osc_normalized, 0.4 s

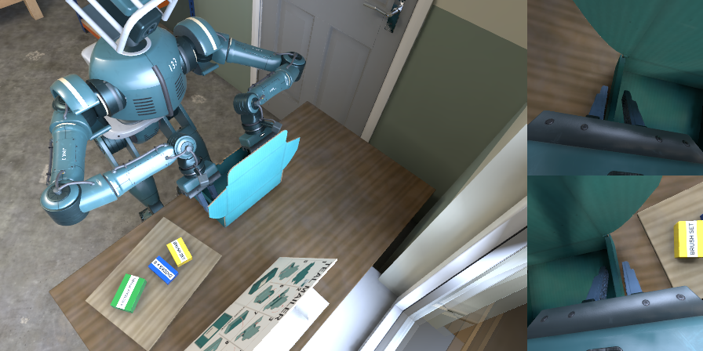R 457 -96 63, 49 0 -87, -1 -100 0, 26. L 457 138 57, 49 -1 -87, -1 -100 1, 26. Base. Camera 899 -397 986, -37 43 -82, 71 70 5

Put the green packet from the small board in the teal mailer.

[-0.067, -0.230, 0.244, 0.030, 0.243, -0.210, 0.31, -0.171, 0.208, 0.352, -0.137, 0.290, -0.016, 0.52, 0.000, -0.002, 0.000]
